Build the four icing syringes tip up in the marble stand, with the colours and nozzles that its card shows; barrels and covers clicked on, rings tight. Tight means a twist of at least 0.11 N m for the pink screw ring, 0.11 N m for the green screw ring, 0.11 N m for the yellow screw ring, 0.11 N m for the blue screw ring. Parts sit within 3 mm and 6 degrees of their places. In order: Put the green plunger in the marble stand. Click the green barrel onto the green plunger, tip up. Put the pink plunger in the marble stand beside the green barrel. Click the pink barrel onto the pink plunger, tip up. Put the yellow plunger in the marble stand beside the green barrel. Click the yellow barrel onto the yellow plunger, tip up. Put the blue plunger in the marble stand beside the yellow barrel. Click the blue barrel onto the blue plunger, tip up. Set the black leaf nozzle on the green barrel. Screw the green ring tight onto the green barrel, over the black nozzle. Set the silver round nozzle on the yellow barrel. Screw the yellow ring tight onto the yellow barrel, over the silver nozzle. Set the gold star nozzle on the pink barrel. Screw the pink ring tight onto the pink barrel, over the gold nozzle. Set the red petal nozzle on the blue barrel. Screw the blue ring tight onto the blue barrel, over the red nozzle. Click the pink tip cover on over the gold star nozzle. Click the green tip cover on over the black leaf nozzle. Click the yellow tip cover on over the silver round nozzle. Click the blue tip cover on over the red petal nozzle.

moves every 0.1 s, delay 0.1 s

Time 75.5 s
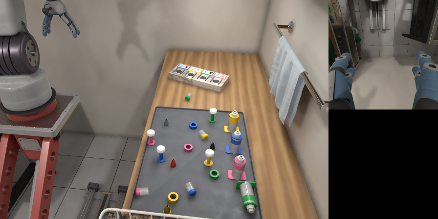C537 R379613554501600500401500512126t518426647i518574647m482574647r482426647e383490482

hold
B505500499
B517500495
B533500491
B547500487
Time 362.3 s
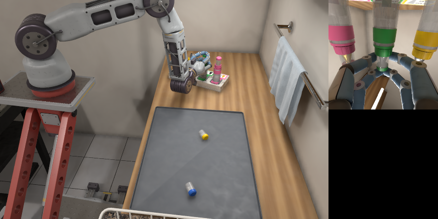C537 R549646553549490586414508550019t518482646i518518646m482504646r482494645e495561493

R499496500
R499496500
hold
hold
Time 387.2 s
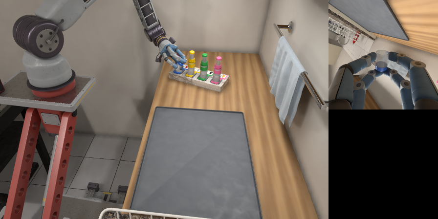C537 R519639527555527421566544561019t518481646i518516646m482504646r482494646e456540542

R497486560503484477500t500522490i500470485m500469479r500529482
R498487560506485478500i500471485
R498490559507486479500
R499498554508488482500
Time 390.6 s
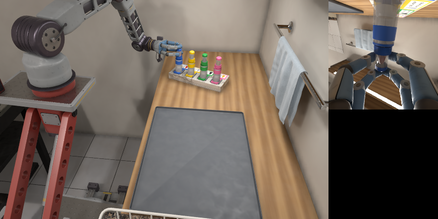C537 R519645573586495449551512585019t519481646i518516646m482503646r482493646e443567561

Ri500501500
Rt500499500
Ri500500499m500500499r500500499
Rt500497500i500502500m500502500r500498500
Rt500493500i500507500m500508500r500492500
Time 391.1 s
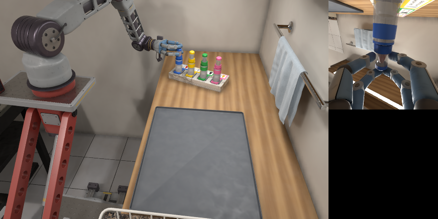C537 R519644573586495449551511585023t519479646i518518646m482505646r482491646e443567561

Rt500489500i500511500m500515500r500485501
R496500502t500488500i500512500m500520500r500481500
R491499505499498501500t500489500i500512500m500522500r500482500
R484491506498496501500t500489500i500512500m500519500r500485500
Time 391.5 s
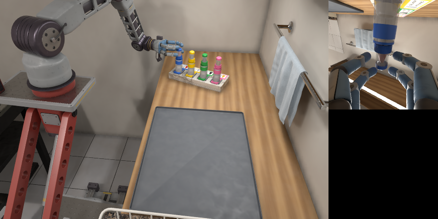C537 R518644573586495449551512585047t519466646i518529646m482522647r482475646e443567561

R478479505497496501500t500489500i500512500m500516500r500487500
R467475497493497503500t500491500i500510500m500512500r500489500
R456479487489499504500i500505500
R455482493491500503500t500499500
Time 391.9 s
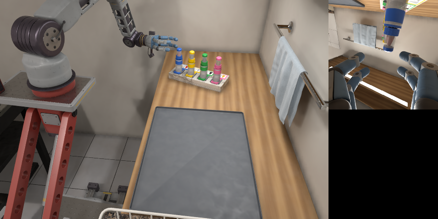C537 R507637574589495454546520587073t519454646i518542646m482541647r482460646e436558562

R461482510496501500500t500501500
R477484527503503498500t500503500
R495487537510505496500
R505491532511505496500t500503500
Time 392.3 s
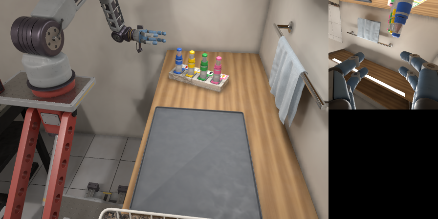C537 R494630579588494453547522585072t519455646i518543646m482543647r482457646e426551565

R505494521507503497500
R503497510504501499500
R502499504
hold
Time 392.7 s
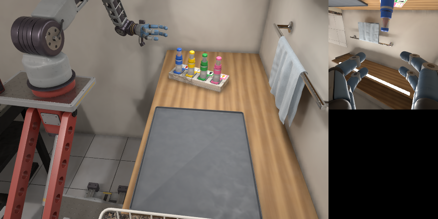C537 R496627587586496448552512585070t519457646i518543646m482543647r482457646e425555566

hold
hold
hold
hold
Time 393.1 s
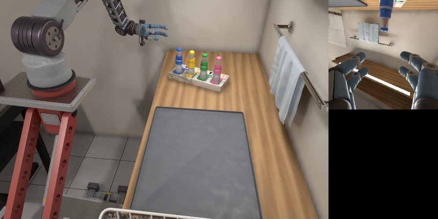C537 R496627587586496449551512585070t519457646i518543646m482543647r482457646e425555566

hold
hold
hold
hold
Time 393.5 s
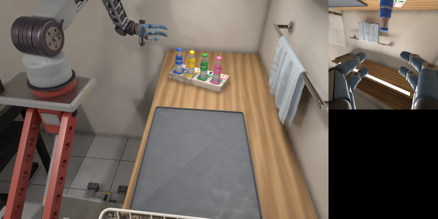C537 R496627587586496449551512585070t519457646i518543646m482543647r482457646e425555566

done
